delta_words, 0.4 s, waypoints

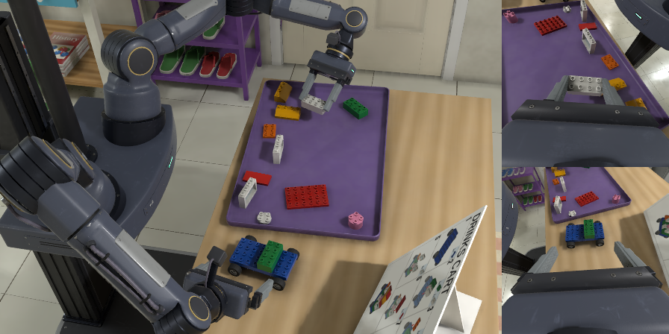R -91 973 689, 33 57 75, 92 0 -40, 110. L 93 1028 1257, -48 60 -64, -80 0 60, 63. Base. Camera 1093, -5 71 71, 100 7 0

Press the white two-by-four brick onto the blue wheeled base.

R right 0 tipaway 0 L left 38 up 22 near 112 tipnear 1 ccw 26 close 10 B500500500
